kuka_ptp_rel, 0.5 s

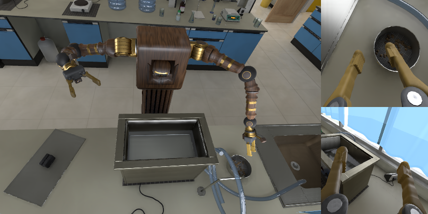R joints 136 111 67 125 -54 -36 148, 420 -373 551, 79 60 -8, 61 -80 -1, 100. L joints 98 49 18 65 -1 5 163, 579 584 132, 62 20 -76, 53 -82 22, 44. Torso joints 597. Camera 930 -139 1080, -60 13 -79, 8 99 10

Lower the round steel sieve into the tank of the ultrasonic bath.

R: PTP_REL {A1 0.58, A2 -0.35, A3 0.20, A4 -0.39, A5 -0.14, A6 -0.51, A7 0.66}
L: PTP_REL {A1 0.80, A2 -0.18, A3 -0.66, A4 0.28, A5 1.24, A6 -0.15, A7 -0.93}
SET_torso({t1 -44.2})
